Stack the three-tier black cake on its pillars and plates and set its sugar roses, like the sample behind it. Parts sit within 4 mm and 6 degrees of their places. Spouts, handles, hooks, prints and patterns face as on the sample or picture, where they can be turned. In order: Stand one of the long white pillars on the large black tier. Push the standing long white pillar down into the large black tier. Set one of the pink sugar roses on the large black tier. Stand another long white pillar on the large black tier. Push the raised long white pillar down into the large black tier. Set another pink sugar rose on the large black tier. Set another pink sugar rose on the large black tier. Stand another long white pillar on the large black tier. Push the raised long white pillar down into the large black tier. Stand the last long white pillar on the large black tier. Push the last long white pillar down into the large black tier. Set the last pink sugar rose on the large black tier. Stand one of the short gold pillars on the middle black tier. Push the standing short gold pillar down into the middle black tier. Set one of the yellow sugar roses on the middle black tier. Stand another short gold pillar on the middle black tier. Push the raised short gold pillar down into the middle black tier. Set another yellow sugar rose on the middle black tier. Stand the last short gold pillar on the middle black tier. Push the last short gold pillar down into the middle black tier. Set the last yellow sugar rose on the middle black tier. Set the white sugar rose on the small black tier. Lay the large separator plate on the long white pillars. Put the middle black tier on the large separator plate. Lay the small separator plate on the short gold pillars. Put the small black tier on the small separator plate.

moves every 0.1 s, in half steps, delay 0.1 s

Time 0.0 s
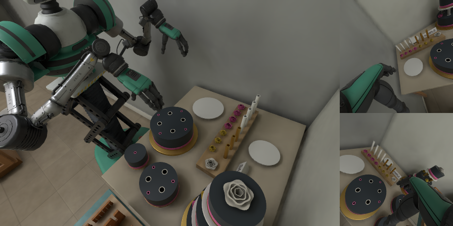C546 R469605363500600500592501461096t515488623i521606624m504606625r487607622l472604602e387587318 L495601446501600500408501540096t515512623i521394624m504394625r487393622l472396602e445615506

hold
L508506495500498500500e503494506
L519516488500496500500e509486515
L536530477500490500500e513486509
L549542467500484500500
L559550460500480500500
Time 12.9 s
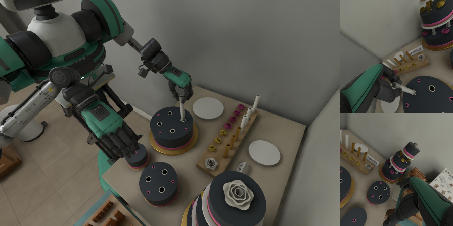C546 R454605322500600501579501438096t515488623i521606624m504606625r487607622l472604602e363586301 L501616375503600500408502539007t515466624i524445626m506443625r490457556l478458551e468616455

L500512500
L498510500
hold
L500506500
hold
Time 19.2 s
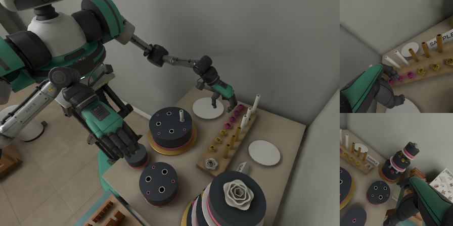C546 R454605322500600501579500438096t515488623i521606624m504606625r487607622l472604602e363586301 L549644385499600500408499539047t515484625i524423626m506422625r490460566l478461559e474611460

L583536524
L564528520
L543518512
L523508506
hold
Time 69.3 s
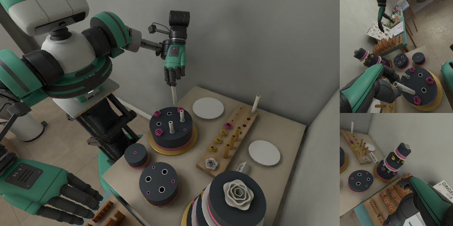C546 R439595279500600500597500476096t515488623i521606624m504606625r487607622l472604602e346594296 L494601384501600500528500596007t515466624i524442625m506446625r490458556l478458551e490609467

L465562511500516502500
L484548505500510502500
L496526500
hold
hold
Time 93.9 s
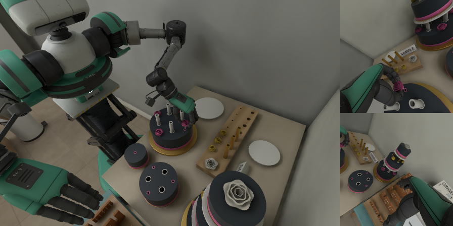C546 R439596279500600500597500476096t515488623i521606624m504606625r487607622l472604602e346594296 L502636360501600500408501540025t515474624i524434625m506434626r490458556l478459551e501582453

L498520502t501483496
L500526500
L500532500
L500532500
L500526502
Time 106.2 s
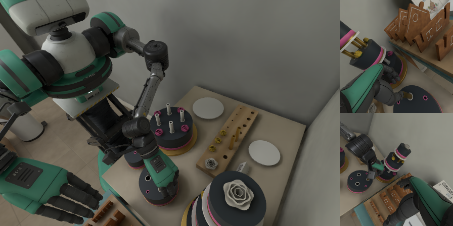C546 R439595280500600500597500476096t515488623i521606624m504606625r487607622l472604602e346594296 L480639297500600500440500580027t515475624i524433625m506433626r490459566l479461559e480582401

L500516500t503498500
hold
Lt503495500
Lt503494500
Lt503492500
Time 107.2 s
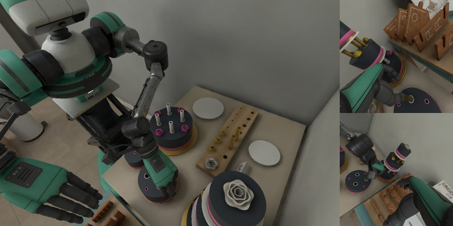C546 R438595280500600500597500476096t515488623i521606624m504606625r487607622l472604602e346594296 L479639297499600501440499580033t516478625i524430625m506429626r490459566l479461559e480582401

L513460511498496498500t501501499
L529470529498494500500t498504500
L548490546500492500500t498504500
L564516560500490500500t498503500e541500554
L573528568500490500500e542502562
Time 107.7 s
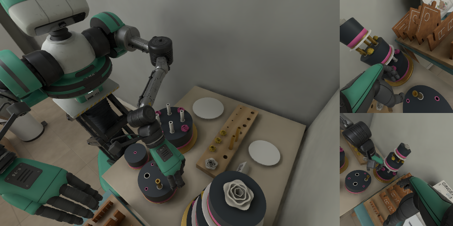C546 R439595279500600500597500476096t515488623i521606624m504606625r487607622l472604602e346594296 L487634303500600500436500577040t516480624i524425625m506425626r490459566l479461559e485580406

L577534571500488500500e540508567
L575534573502488502500e534512565
L575534573502488500500e530512563
L577532571500488500500e526510564
L575536573500488500500e522512562
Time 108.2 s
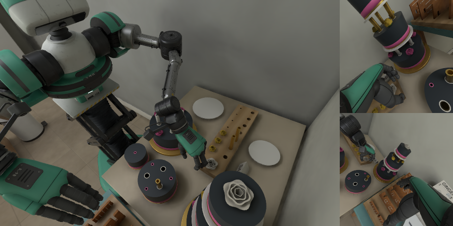C546 R439595279500600500597500476096t515488623i521606624m504606625r487607622l472604602e346594296 L506642321500600500429500570041t515481624i524425625m506425626r490459566l479461559e494582422

L577534573500488500500e518510561
L573532570500490500500
L568532566502490500500
L555526555
L542516540500496500500
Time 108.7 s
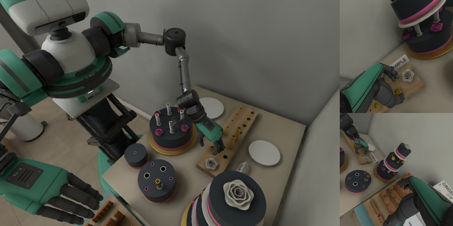C546 R439595279500600500597500476096t515488623i521606624m504606625r487607622l472604602e346594296 L525651339500600500422500563041t515481624i524425625m506425626r490459566l479461559e499585437

L524510522
L509504509500498500500
hold
hold
hold
L500516498t500496500i500504500m500505500
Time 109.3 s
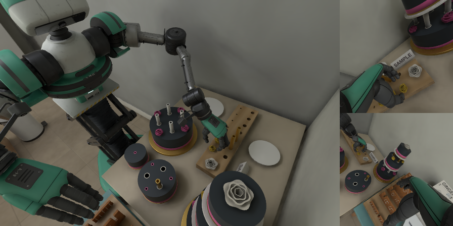C546 R439595279500600500597500476096t515488623i521606624m504606625r487607622l472604602e346594296 L529653343500600500421500562041t515481624i524425625m506425626r490459566l479461559e499586441

L500530498t500495500i500505500m500506500
L500540500i500505500m500506500
L500534502500500498500t499496500i500505500m500506500e497508494
L498520502t499496500i500505500m500506500
L500504500t500496500i500505500m500506500
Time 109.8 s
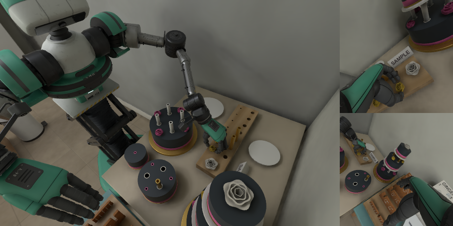C546 R439596279500600500597500476096t515488623i521606624m504606625r487607622l472604602e346594296 L529660342500600500421500562030t515477624i524431625m506432626r490459566l479461559e498589440

Lt500496500i500506500m500506499
Lt500498500i500506500m500506499
Lt500501500i500504500m500501499
L498496500t501494499i499501499m500502499
L498480500t501488497i499502498m500503498r500500497l500500498
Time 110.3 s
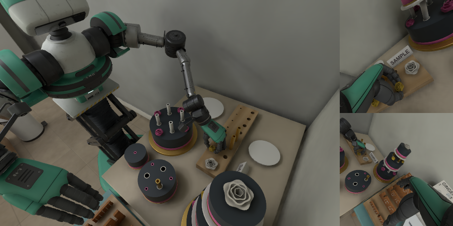C546 R439595279500600500597500476096t515488623i521606624m504606625r487607622l472604602e346594296 L529660342500600500421500562022t515475625i524438626m506438626r490459566l479461559e498589440

L500462500t501487497i499503499m500504499l501500497
L498444498500504500500t501491498
L490438497500508500500i499505499r500500497l501499497
L469436489500514500500m500505498
L444444481500518502500t500492498r500500497l500500498
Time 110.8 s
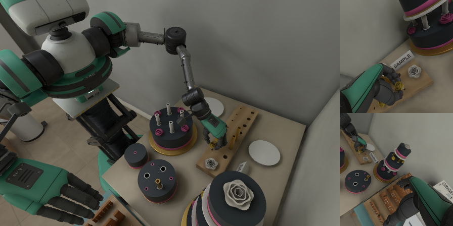C546 R439596279500600500597500476096t515488623i521606624m504606625r487607622l472604602e346594296 L528650342501600500423501564021t515473624i524436626m506438626r490460563l479461556e499585442

L421456471500522502500r500500497l500500498e501478494
L406472467500522502500t500491498l500500498e500484482
L398486463500524500500r500499497l500499498e498492476
L396494463500524500500e495500470
L398492463500524500500l500499499e493500467
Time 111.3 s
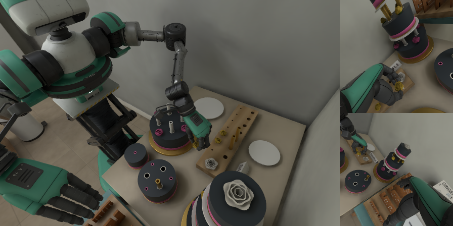C546 R439596279500600500597500476096t515488623i521606624m504606625r487607622l472604602e346594296 L509641335500600500436500577021t515473624i524437626m506438625r491459558l479460553e500581439

L396494465500524500500t501490497r499499499l500499499e493498465
L396494465500524502500r499499499
L398494465500522502500i499505498m500505498l500499499
L405496467500518502500t501490498r500499499
L411502470500516500500i499506498
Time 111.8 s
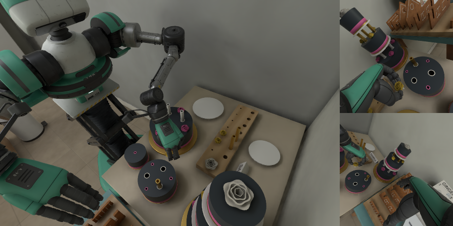C546 R439596279500600500597500476096t515488623i521606624m504606625r487607622l472604602e346594296 L483639327500600500453500588021t515473624i524436625m506438625r490458557l478458551e497581430

L436510478500512500500t500489498
L461518488500510500500
L484514496
hold
L500500500
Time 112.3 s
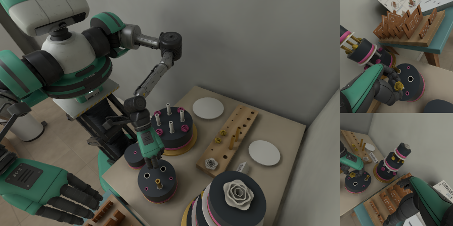C546 R439596279500600500597500476096t515488623i521606624m504606625r487607622l472604602e346594296 L468642322500600500462500593020t515473624i523437625m506438625r490457556l478458551e494583422

hold
hold
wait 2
L497502514500504500500e505494514
L492504525498508502500e510494523
L494502523498508502500
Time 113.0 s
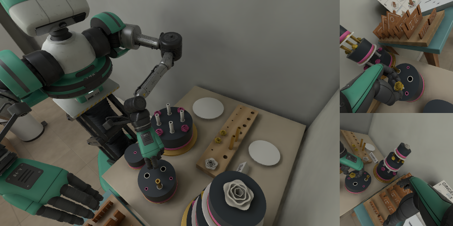C546 R439596279500600500597500476096t515488623i521606624m504606625r487607622l472604602e346594296 L468642323500600500463500593020t515473624i523437625m506438625r490457556l478458551e495583423

hold
hold
hold
hold
hold
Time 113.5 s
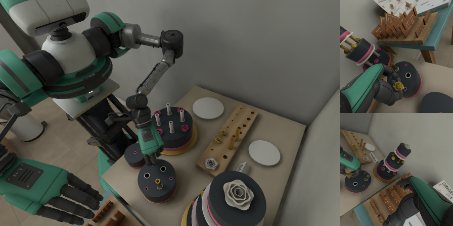C546 R439596279500600500597500476096t515488623i521606624m504606625r487607622l472604602e346594296 L467643325499600499466500594020t515473624i523437625m506438625r490457556l478458551e496583426

hold
L498508500502500500500t502485496i499507498m500507497
L498516500
L498522500t502484496
L500522500500498498500
L500524502
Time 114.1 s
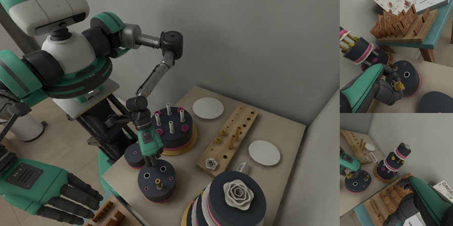C546 R439596279500600500597500476096t515488623i521606624m504606625r487607622l472604602e346594296 L467645325499600500466499594020t515472624i524437625m506438625r490457556l478458551e495584425

L500528502
L500526502
L500522500
hold
hold
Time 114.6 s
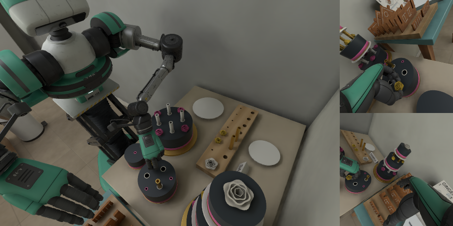C546 R439596279500600500597500476096t515488623i521606624m504606625r487607622l472604602e346594296 L467651325500600500466500594020t515472624i524437625m506438625r490457556l478458551e495587425

L500504502
hold
hold
L500502500t500492498i500504499m500503499
L500498500t499500500i500501500m500501500
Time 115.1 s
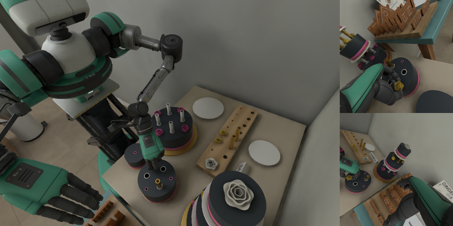C546 R439595279500600500597500476096t515488623i521606624m504606625r487607622l472604602e346594296 L467651325500600500466500594020t515472624i524437625m506438625r490457556l478458551e495587425

L500496500t500501500i500499500m500499500
L500494500t500501500i499498500m500498500
L500488502t500502500i500497500m500498500
L500480502t500502500i500497500m500497500
L500472500t500506500i500494500m500492500r500500503l500501503
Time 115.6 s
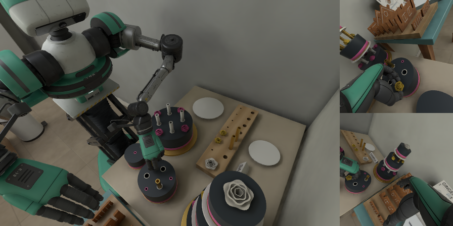C546 R439596279500600500597500476096t515488623i521606624m504606625r487607622l472604602e346594296 L467650325500600500466500594025t515475624i524434625m506436625r490457556l478458551e495587425

L502466500t500504500r500501504
L510458501500498500500t500502500i500496500r500502507l501502506e505474506
L525454506500496500500l500501503e509470515
L555458511500494500500r500500503l500500503e513474527
L582472518500492500500r500500502l500500502e516484539
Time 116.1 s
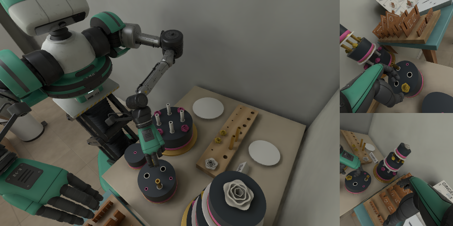C546 R439595279500600500597500476096t515488623i521606624m504606625r487607622l472604602e346594296 L469641326500600500464500593036t515479624i524428625m506428625r490459562l478460556e496582426

L603480523500490500500r500500502e514488545
L609490526500488500500e512492545
L611492526500488500500r500500502l500500501
L611492526500488500500
L609490524500488500500
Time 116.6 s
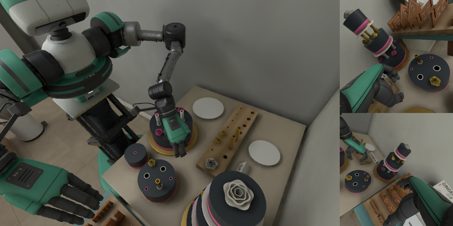C546 R439595279500600500597500476096t515488623i521606624m504606625r487607622l472604602e346594296 L494637331500600500456500590036t515479624i524428625m506428625r490459565l478460558e499579437

L609490524500488498500l501501501
L609492526500488498500r500501500
L611492526500488498500e501492514
L611492526500488500500
L609490524500488498500
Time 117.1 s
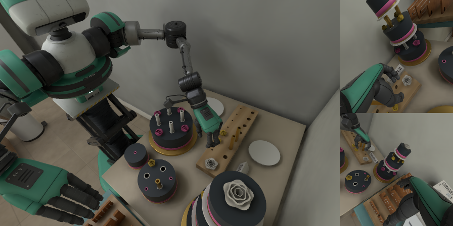C546 R439595279500600500597500476096t515488623i521606624m504606625r487607622l472604602e346594296 L522635337500600500447500585036t515479624i524428625m506428625r490460566l479461559e500579443

L603496525500490498500
L594500521500492498500
L570510518500494500500
L541516510500496500500
L518514504
